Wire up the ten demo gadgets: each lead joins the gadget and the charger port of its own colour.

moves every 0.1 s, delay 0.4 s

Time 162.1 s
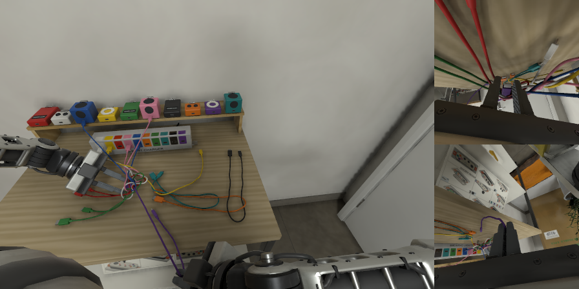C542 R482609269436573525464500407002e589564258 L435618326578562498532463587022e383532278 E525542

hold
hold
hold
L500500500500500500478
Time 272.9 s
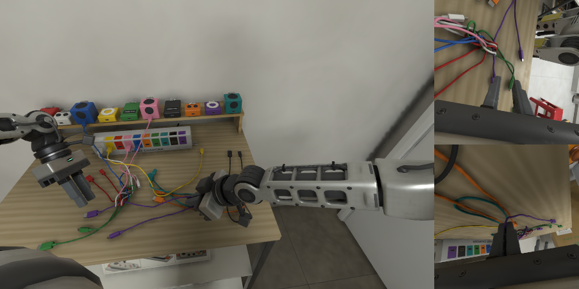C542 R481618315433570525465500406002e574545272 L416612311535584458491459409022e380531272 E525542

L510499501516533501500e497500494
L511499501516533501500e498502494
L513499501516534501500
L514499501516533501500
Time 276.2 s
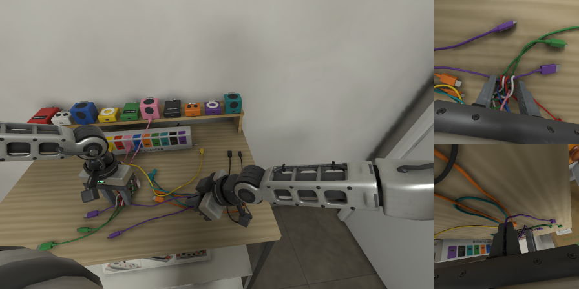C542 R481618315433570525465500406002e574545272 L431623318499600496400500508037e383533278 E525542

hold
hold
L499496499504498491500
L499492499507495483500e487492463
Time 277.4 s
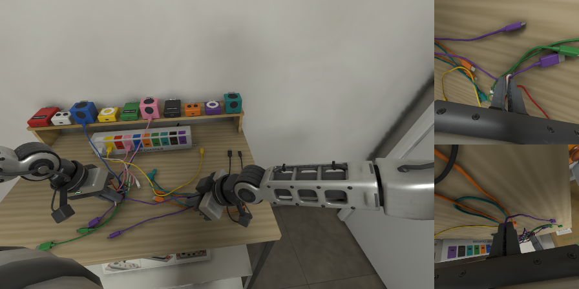C542 R481617315433570525465500406002e574545272 L430617316536590524407537500007e377526253 E525542

Re499500500 L498496500503498493500e502536465
L501498499502499494500e503531472
hold
hold
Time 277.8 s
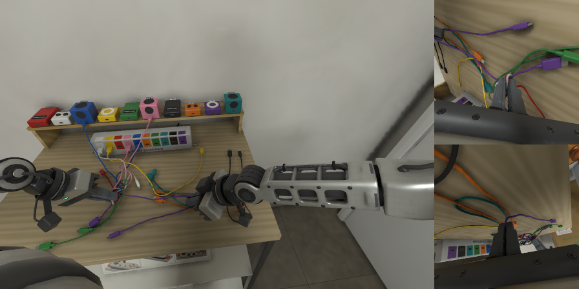C542 R481617315433570525465500406002e574545272 L429615316548581532414552498006e377530244 E525542

hold
hold
hold
hold
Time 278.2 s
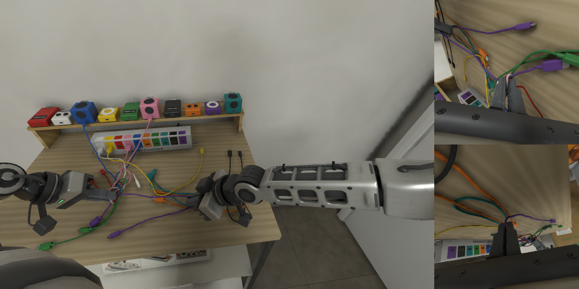C542 R481617315433570525465500406002e574545272 L429614316553577535418557498006e378538237 E525542

R499499500 L500499500501500500500
R498498500500501501500 L499497500503499501500
R496497499 L497496499505498501500
R496496498501500501500 L496495499506497501500
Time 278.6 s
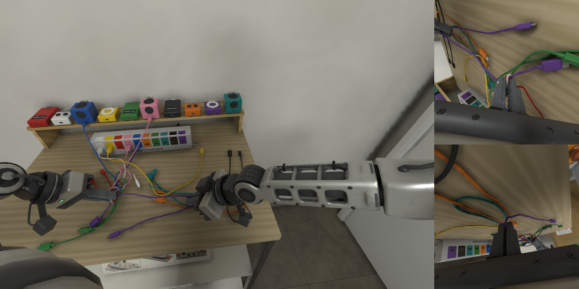C542 R481617315433570525465500406002e574545272 L429614316553577535418557498006e377538237 E525542

R496496498501500502500 L496495499506497501500
R496496499 L497495499505497501500
R496496499500501502500 L497495499505497501500
R496495499 L496495499506497501500
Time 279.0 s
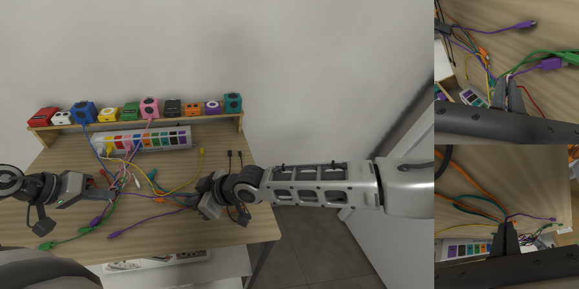C542 R479616315432569526464500407002e573544272 L428613316551576540417556499006e378537234 E525542

R497496499501501501500e503504498 L496495498506498502500
R496496499501501501500e503508497 L497495498506498502500e504501486
R496496499501501502500 L497495499506497501500
R496496498 L496495499506497501500
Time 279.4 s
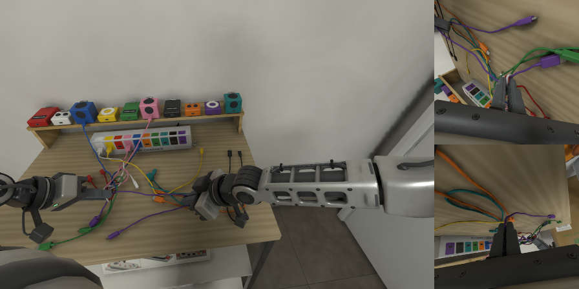C542 R478615314431567527463499407002e573544272 L427611316548574548416554500006e379536229 E525542

R496497498501501501500 L496495498506497501500
R496496499501501502500 L496495498506497502500
R496496499 L496495498506497502500
R497496499500500501500 L496495498506497501500e503494494
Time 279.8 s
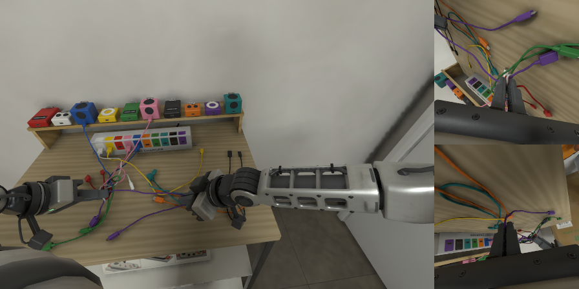C542 R476613314430565529462500407002e574547271 L425610315544570556415553501006e381537223 E525542

R496495498501501502500 L496494498506497501500
R496495498 L496494498506498502500e502492496
R496496498501501502500 L496494497506497502500e502491496
R495495499 L496494498506497501500e502492495
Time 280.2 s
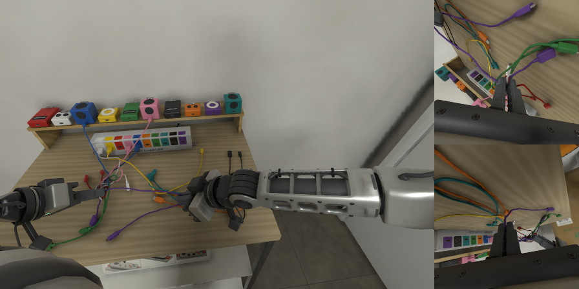C542 R474612313429563530461500408002e575548271 L424608315540566564413550502006e382536219 E525542

R496495498 L496494497506497501500e504498491
R496496498501500502500e500500500 L496495497506497502500e506503487
R496496498e500507498 L496495497506497502500
R496495498501501502500e501508497 L496494497507497501500
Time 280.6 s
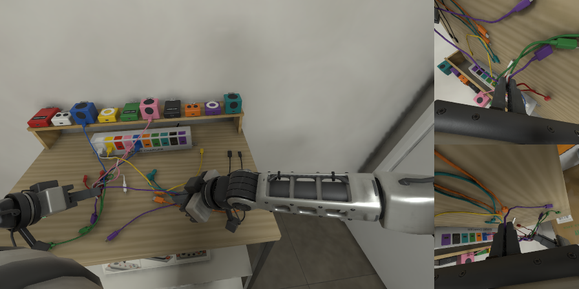C542 R473609313427561532460500408002e575551270 L422605314536561571412548503006e383532217 E525542

R501501500500500500500 L501500499500500500500
hold
R501501501
hold
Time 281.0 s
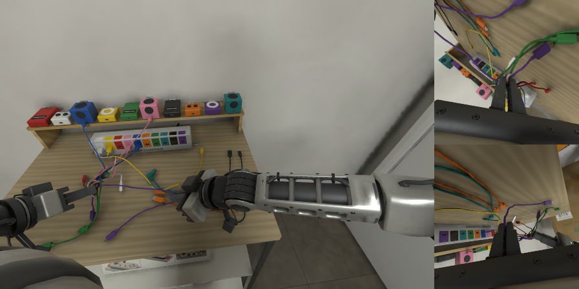C542 R471608312426559532460500408002e576553269 L420603314531555578411545504006e386534212 E525542

hold
hold
hold
L499500496503499501500
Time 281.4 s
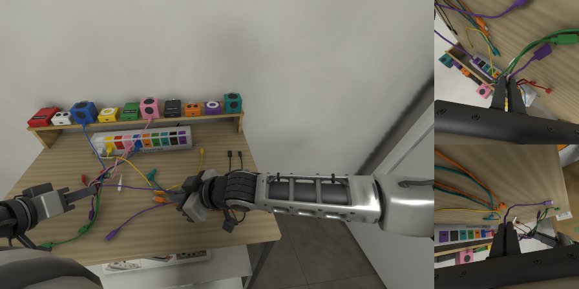C542 R471608313426559532460500408002e575552270 L421603314532556577411546504006e386536212 E525542

L499500493505499502500
L500499491506500502500
R500500499500501500500 L500499491505500502500
L499500493
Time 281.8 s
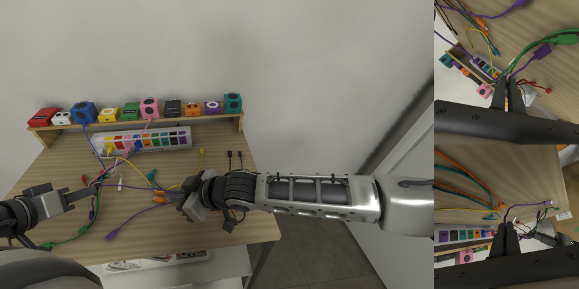C542 R471608313426559532460500408002e575552270 L421603314532555577411545504006e386536211 E525542

hold
hold
L500500496500500500500
hold
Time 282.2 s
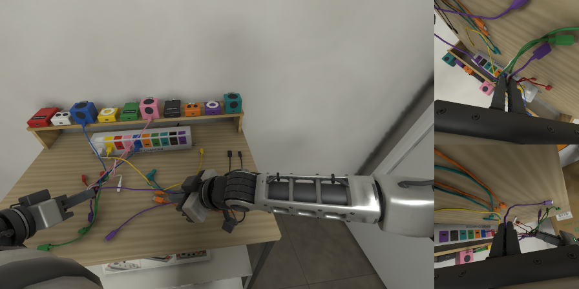C542 R471608312427559533459500409002e576553269 L421603311530550581410542507007e386533211 E525542

hold
hold
hold
R502501500 L502502498495502499500
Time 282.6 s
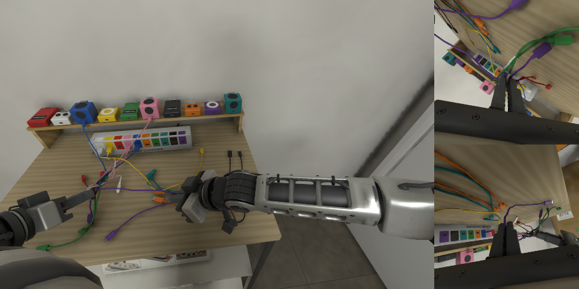C542 R471608312427559533459500409002e576553269 L421603311530549582410542507007e386533211 E525542

R504502500500499499500 L504505499491503498500
R505502500 L506507500490503498500
R504502500499500499500 L506506501490503498500e492493519
R504503499499500499500 L505506502490504498500
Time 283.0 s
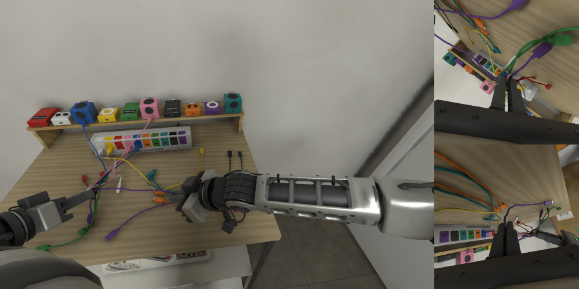C542 R471608312426559533459500409002e576553269 L421603311530550581410543507007e385532213 E525542

R504503501 L505507503489504498500
R504503501500500499500 L505506504490503498500
R505503500500500498500 L506506504490503498500
R505503500 L506506504490504498500e497471549
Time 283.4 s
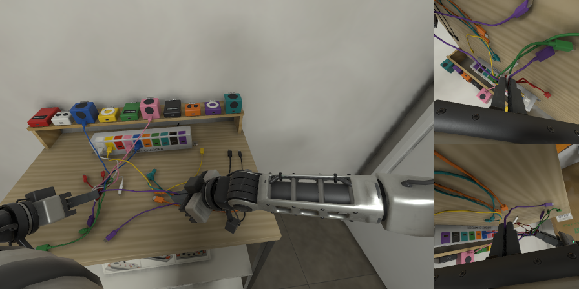C542 R473609313427561532460500408002e576551270 L423606312536560572411546505006e381527222 E525542

R504503501499499499500 L505506504490504498500e503470554
R504503500 L505506503490503498500e508473554
R504502500499500499500 L506507503490503498500e511478550
R505503500 L506507503490503498500e513484545
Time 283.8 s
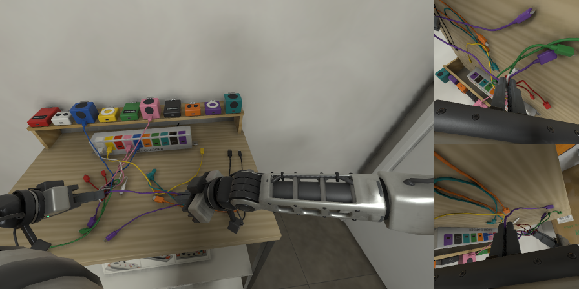C542 R475611313428562532460501408002e577550270 L425609314541569559413549502006e379516242 E525542

R505503500500500499500 L506507502490502499500e513488538
R504503500500499499500 L506507501488496503500
R504503500499499499500 L505506501486490508500
R504502500499500498500 L504505500485487511500
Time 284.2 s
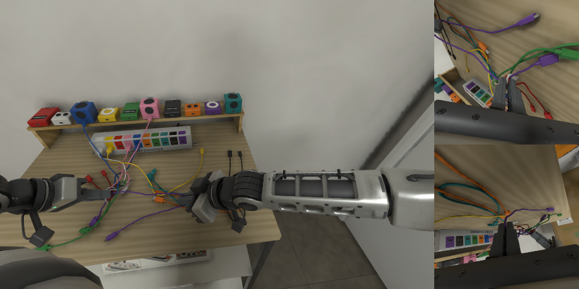C542 R477612313429563531460500408002e577548270 L428611316546576546415552500006e383506263 E525542

R504502500 L504505499484486512500
R504503501500500499500 L504505499484486512500
R505504501 L503505499484486512500
R505503501500499499500 L503505499484486512500
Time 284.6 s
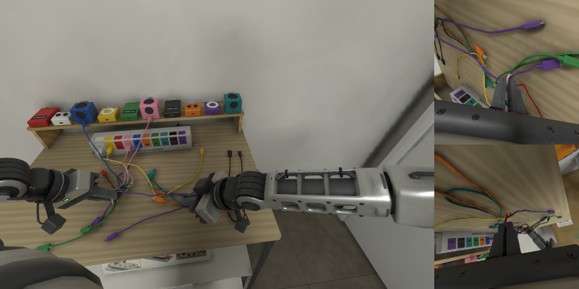C542 R479613313430565529461500408002e577546271 L430614316537586534412545483006e383508267 E525542

R504502500 L503505499486487512500
R502501500500500499500 L501503499491492508500
hold
hold
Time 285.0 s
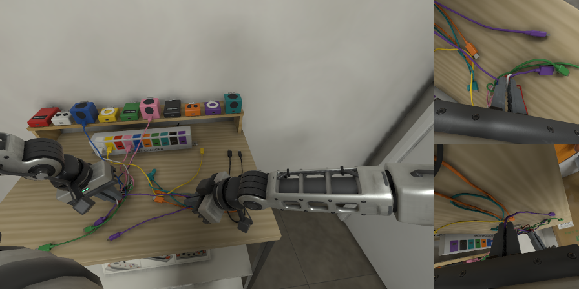C542 R481614313431566529461500408002e577545271 L432616316516597518413522456006e382517272 E525542

hold
hold
hold
hold
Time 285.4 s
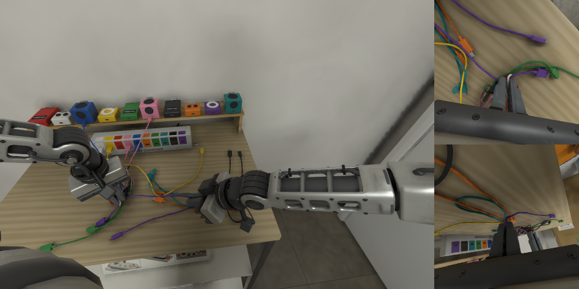C542 R482615313431567529461500408002e578545271 L433617316505599509416509447006e382521275 E525542

L500500500499499500500
hold
hold
hold
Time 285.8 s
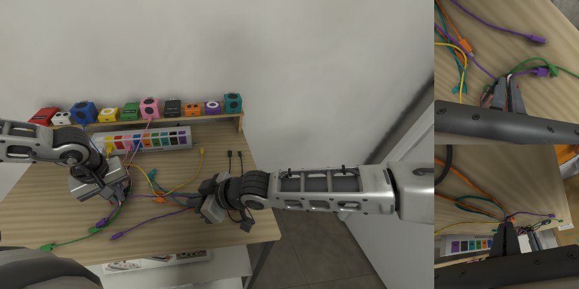C542 R482615313431567529461500408002e578545271 L433617316506599509416509447006e382521275 E525542

L500500499499493500500
L499501498499486501500
L499501498499482501500
L499500497498481501500
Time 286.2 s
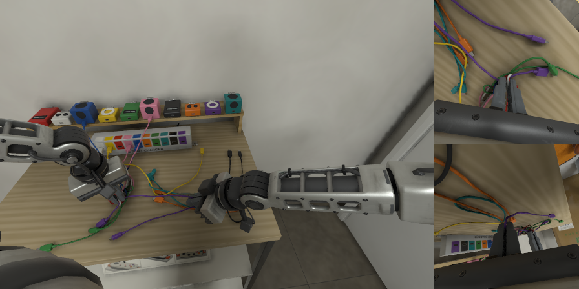C542 R482615313431567529461500408002e578545271 L433617316506600508416509446006e382522275 E525542

L499500498498482501500
L500500498498482501500
L499500497498482501500
L499500497498481500500
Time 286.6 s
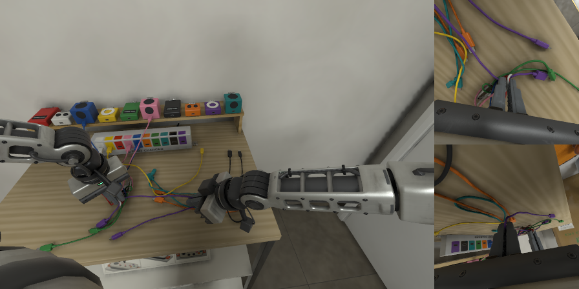C542 R482615313431567529461500408002e578545271 L432618315503600508429508430006e382522276 E525542

L500500497498481500500
L500500497498482501500
L500500497498482501500
L500500497498481501500
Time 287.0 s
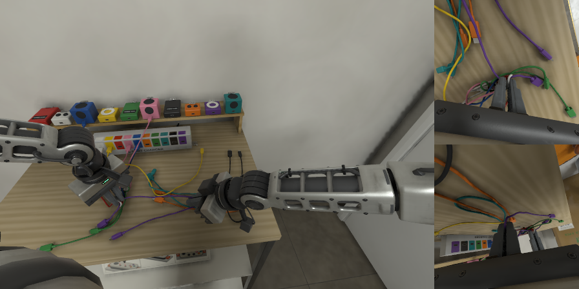C542 R482615313431567529461500408002e578545271 L432617315500600506450505413006e383523276 E525542

L500500496498481501500
L500500496498482500500
L500500496498482500500
L500501496499482500500
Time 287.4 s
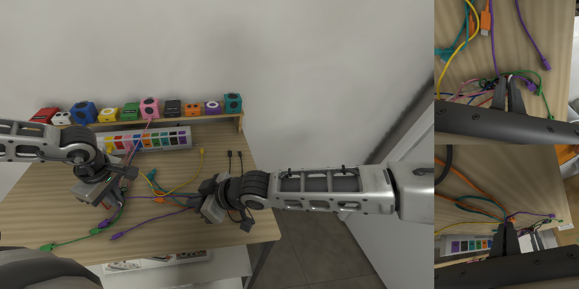C542 R482615313431567529461500408002e577545271 L432617314498600504475503403006e383524277 E525542

L500501496499482500500
L500501495499482500500
L501501495499482499500
L501501494498482499500
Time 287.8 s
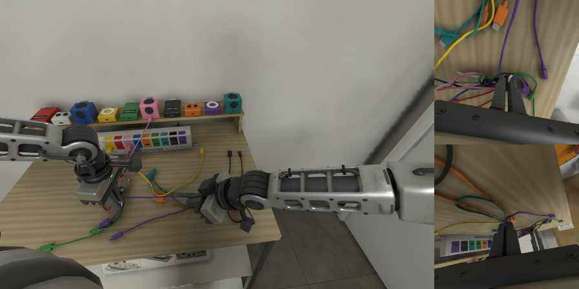C542 R482615313431567529461500408002e578545271 L432617313496600501502502400006e383525277 E525542

L500501493498481500500
L500500500500503500500
hold
hold
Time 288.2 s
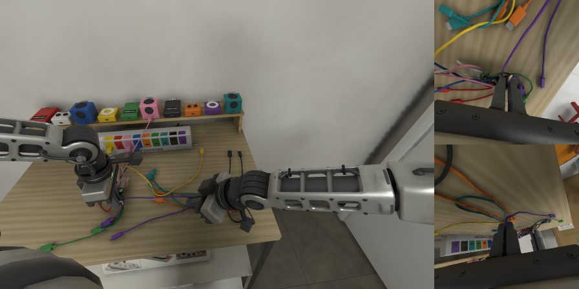C542 R482615313431567529461500408002e577545271 L432617313497600502527502404006e383525277 E525542

hold
hold
hold
hold
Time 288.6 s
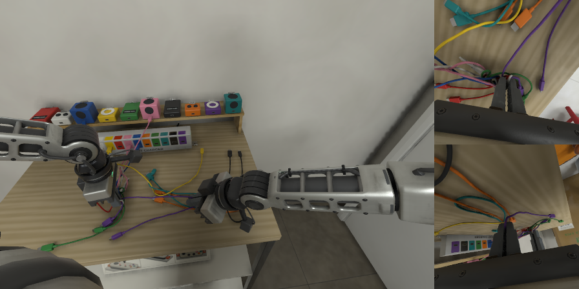C542 R482615313431567529461500408002e577545271 L432617313497600502528503404006e383525277 E525542

L502500499499498500500
L505500499499497500500
L506500500499496500500
L506500500499496500500
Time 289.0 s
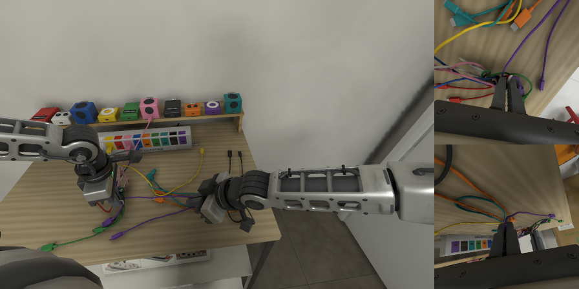C542 R482615313431567529461500408002e578545271 L432617313497600502528503404006e383525277 E525542

L506501500498496500500
L506501500498496500500
L506500501499496499500
L506500501499496499500
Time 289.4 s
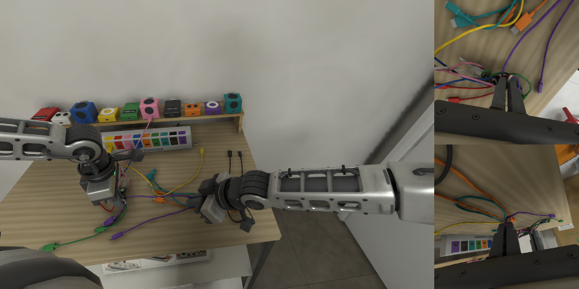C542 R482615313431567529461500408002e578545271 L434617314496600501533502406006e383527279 E525542

L506501500499496500500
L507501500499496500500
L507500500499496499500
L507500500499495499500
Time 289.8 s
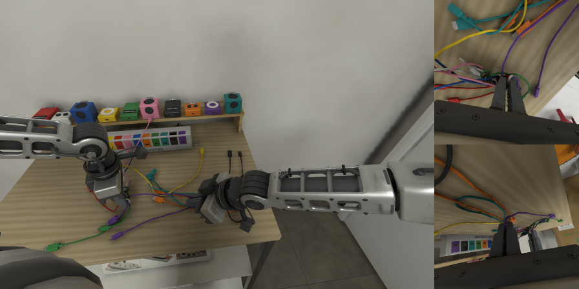C542 R482615313431567529461500408002e578545271 L436617315497600500539501408006e384530280 E525542

L506500500499490500500
L505501499499484500500
L505501498499482499500
L505500497499482499500
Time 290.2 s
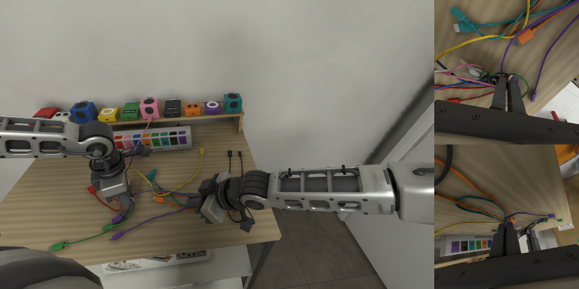C542 R482615313431567529461500408002e578545271 L438617315496600499545501410006e385532282 E525542

L505500497499481499500
L500500499500503500500
hold
hold
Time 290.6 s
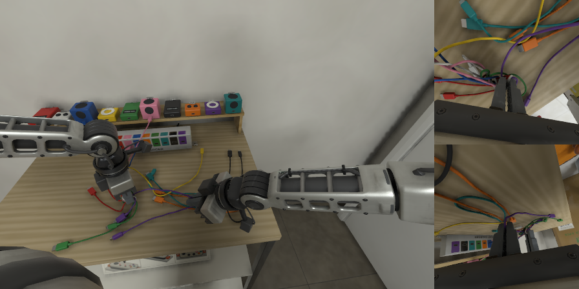C542 R482615313431567529461500408002e578545271 L440617316496600498563501423006e385533283 E525542

hold
hold
hold
L497502499499507500500
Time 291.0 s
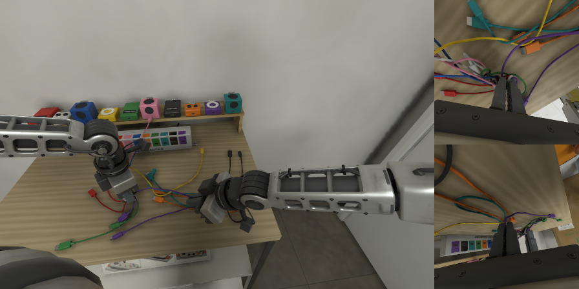C542 R482615313431567529461500408002e578545271 L440617316496600499564502423006e385533283 E525542

L493504499499514499500
L492505500499516499500
L491505501499516500500
L492505501499517500500
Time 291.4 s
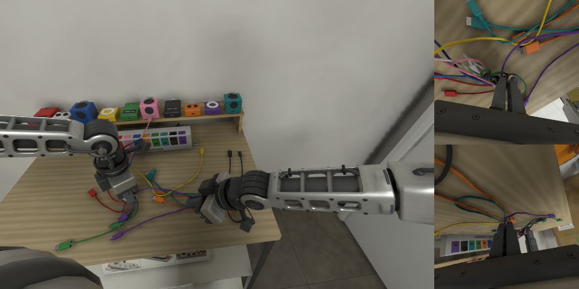C542 R482615313431567529461500408002e578545271 L439617316496600499561502421006e385533283 E525542

L492504501500517499500
L492504501500516499500
L491504501500516500500
L492505501500516500500
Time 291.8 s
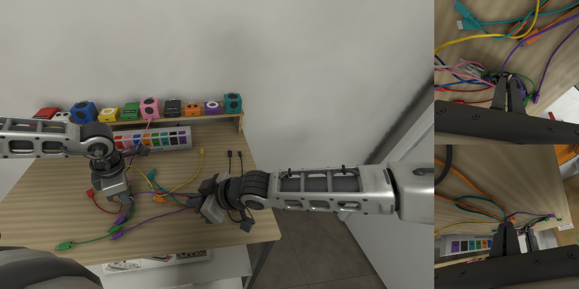C542 R482615313431567529461500408002e578545271 L436620316496600498540500409006e384532282 E525542

L493505501500515500500
L495503501500509500500
hold
hold
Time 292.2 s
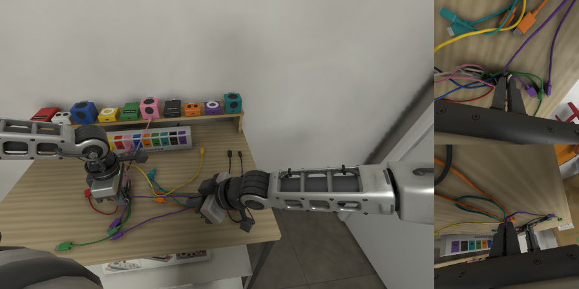C542 R482615313431567529461500408002e577545271 L432621317497600499517500401005e384530281 E525542

L498501501
L500500500500500500500
hold
hold
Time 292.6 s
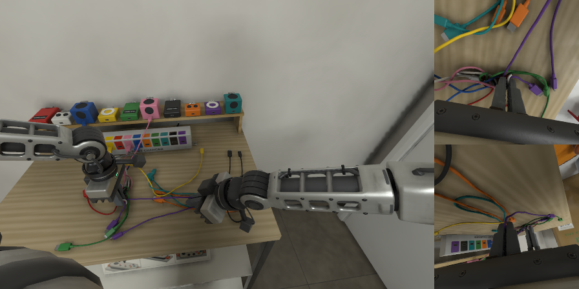C542 R481615313431567529462501408002e577545271 L431622317497600499509500400005e384529280 E525542

hold
L500500500
hold
hold
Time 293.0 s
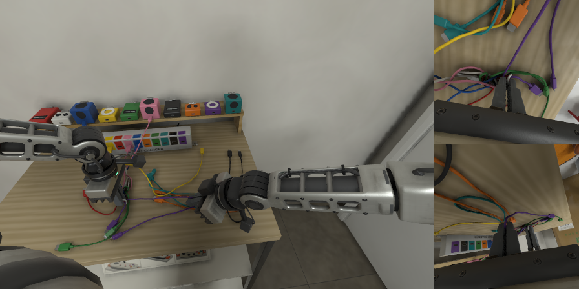C542 R482615313431567529461500408002e577545271 L432622317498600499509500400005e384529280 E525542

hold
L500500500
hold
hold
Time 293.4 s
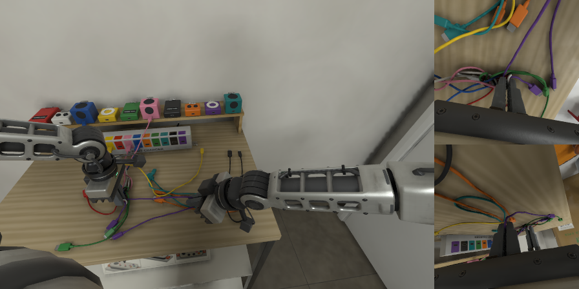C542 R482615313431567529461500408002e577545271 L432622317497600499509500400005e384529280 E525542

hold
hold
L500500500500500500510
L500500500500500500508
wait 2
L499500500
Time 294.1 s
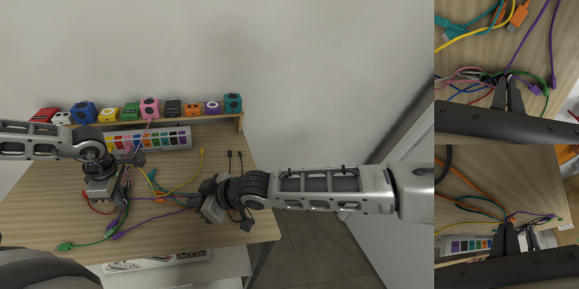C542 R482615313431567529461501408002e577545271 L432622317497600499509500400005e384529280 E525542

L498499501
L498496500
L500493500500500501500
L501491499
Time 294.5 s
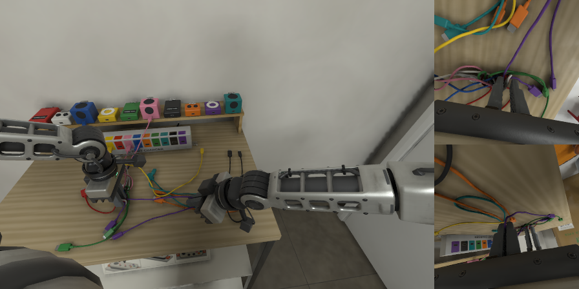C542 R482615313431567529461500408002e577545271 L432621317498600499509500400013e384529280 E525542

L501491499
L500493500
L500495500
hold
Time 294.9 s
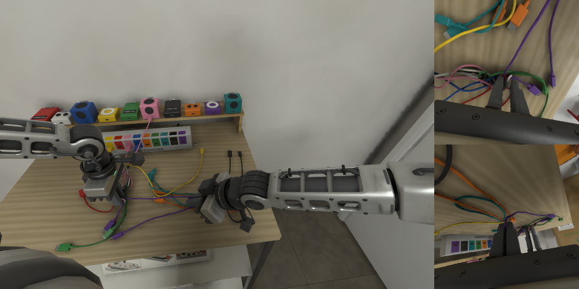C542 R482615313431567529461500408002e578545271 L431619317497600499509500400013e383528280 E525542

hold
hold
hold
L499499502500502500540
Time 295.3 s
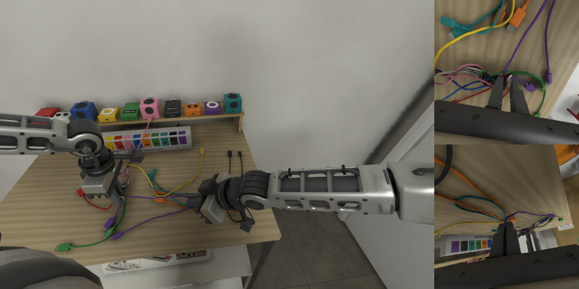C542 R482615313431567529461500408002e578545271 L431617317497600499509500400013e383526279 E525542

L498497504500504501540
L497496507500508502540
L496496508500510502528
L496496507500507502500
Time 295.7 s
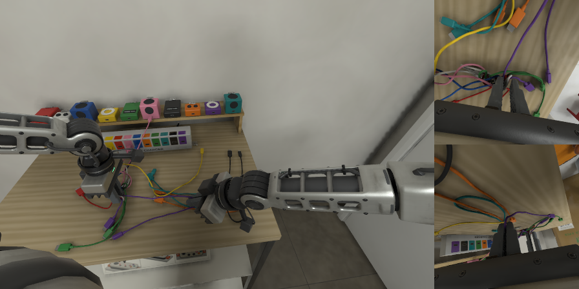C542 R482615313431567529461500408002e578545271 L431616317497600499508500400013e383526279 E525542

L498497505500504501500
hold
hold
hold
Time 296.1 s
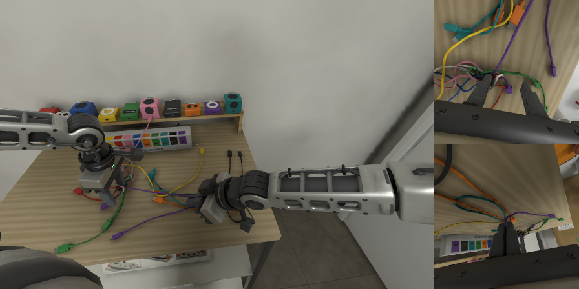C542 R482615313431567529462500408002e577545271 L430615320494600500496499400053e383527279 E525542

hold
hold
hold
hold
